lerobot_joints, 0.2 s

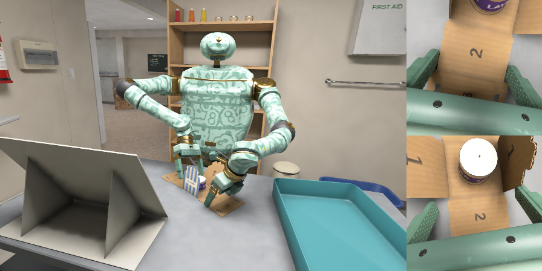R joints 102 20 -119 114 -153 58 -146, 474 6 35, 43 36 -83, 87 -42 27, 110. L joints 70 21 -57 59 119 -114 -54, 566 136 15, -23 -38 -90, -86 51 0, 97. Torso joints 284. Base. Camera 1225 258 441, -92 -26 -29, -28 96 3
{"right_j1.pos": 102.0, "right_j2.pos": 20.2, "right_j3.pos": -119.1, "right_j4.pos": 114.3, "right_j5.pos": -153.5, "right_j6.pos": 57.7, "right_j7.pos": -146.3, "right_grip.pos": 100, "left_j1.pos": 70.0, "left_j2.pos": 21.2, "left_j3.pos": -57.0, "left_j4.pos": 58.8, "left_j5.pos": 119.2, "left_j6.pos": -113.6, "left_j7.pos": -53.6, "left_grip.pos": 88, "t1.pos": 283.9, "forward.pos": 0.0, "left.pos": 0.0, "turn_left.pos": 0.0}

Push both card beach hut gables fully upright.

{"right_j1.pos": 99.2, "right_j2.pos": 20.3, "right_j3.pos": -117.2, "right_j4.pos": 112.2, "right_j5.pos": -154.7, "right_j6.pos": 57.4, "right_j7.pos": -142.7, "right_grip.pos": 100, "left_j1.pos": 69.9, "left_j2.pos": 21.0, "left_j3.pos": -57.1, "left_j4.pos": 58.5, "left_j5.pos": 119.0, "left_j6.pos": -113.5, "left_j7.pos": -53.6, "left_grip.pos": 86, "t1.pos": 283.8, "forward.pos": 0.0, "left.pos": 0.1, "turn_left.pos": 0.0}
